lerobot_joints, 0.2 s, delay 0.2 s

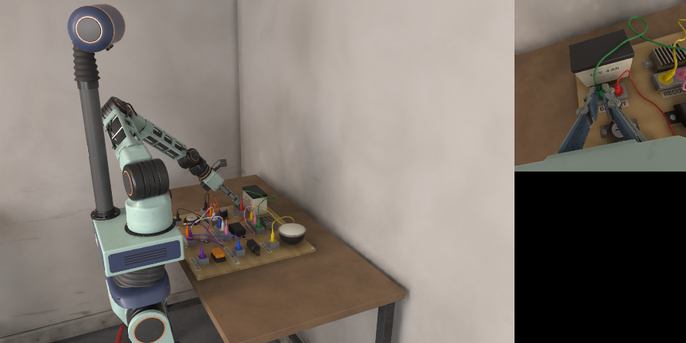R joints -98 68 -51 104 32 10 46, 460 414 68, 68 0 -74, 0 -100 0, 11. Torso joints 451. Base. Camera -200 -1309 873, 38 86 -35, 91 -41 -1
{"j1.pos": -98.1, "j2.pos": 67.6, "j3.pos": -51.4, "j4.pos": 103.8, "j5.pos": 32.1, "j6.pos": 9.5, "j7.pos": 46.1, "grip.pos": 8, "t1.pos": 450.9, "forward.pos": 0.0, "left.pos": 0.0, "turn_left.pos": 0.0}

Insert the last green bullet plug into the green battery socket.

{"j1.pos": -98.9, "j2.pos": 67.2, "j3.pos": -51.5, "j4.pos": 104.9, "j5.pos": 32.2, "j6.pos": 9.1, "j7.pos": 46.3, "grip.pos": 0, "t1.pos": 450.4, "forward.pos": 0.0, "left.pos": 0.0, "turn_left.pos": 0.0}
